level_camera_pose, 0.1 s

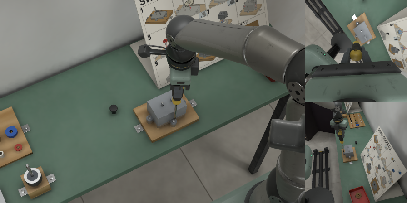R 77 1110 690, 0 100 -2, 0 2 100, 31. Camera 1331, 1 86 50, 100 -1 0
R519778422500600498500502600031

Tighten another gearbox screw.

R522777423500600498455502589021
